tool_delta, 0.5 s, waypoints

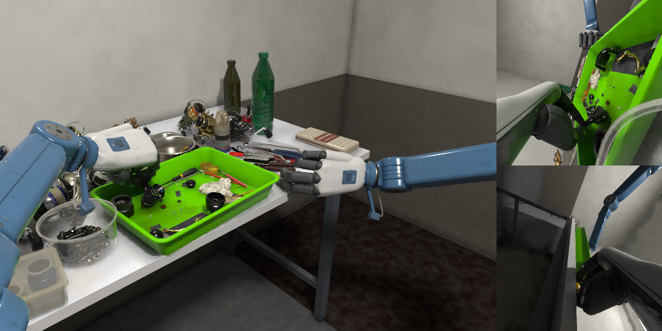R 98 471 888, -82 15 55, -57 -28 -77, 2, tips 22 51 177, 36 82 179, 8 66 173, -14 61 80, -31 59 72. L -255 437 813, -9 77 64, -83 29 -47, 0, tips 22 -52 176, 23 -78 178, 9 -64 89, -15 -61 79, -31 -59 72. Camera 492, 0 44 90, 100 0 0

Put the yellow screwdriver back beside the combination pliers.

R499500495500500500526t500489499i498511498m500522504r500497509l501495507 L500501503501504499500t501476491i505526489m500500500r499499500l501500501
